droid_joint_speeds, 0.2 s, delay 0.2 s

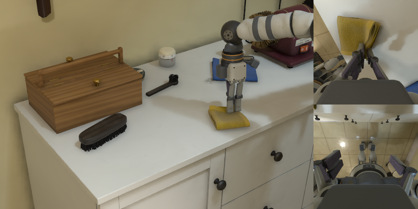R joints 158 7 97 85 -45 -104 87, 280 26 271, 0 0 -100, 0 -100 0, 120. L joints 141 -10 -37 59 33 -78 50, 518 297 34, -14 4 -99, 95 -26 -15, 7. Torso joints 378. Camera -424 1227 814, 71 -49 -51, -57 -82 -1

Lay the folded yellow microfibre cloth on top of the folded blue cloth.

[0.00, 0.00, 0.00, 0.00, 0.00, 0.00, 0.00, 0.00, 0.00, 0.00, 0.00, 0.00, 0.00, 0.00, 0.00, 0.77, 0.000]
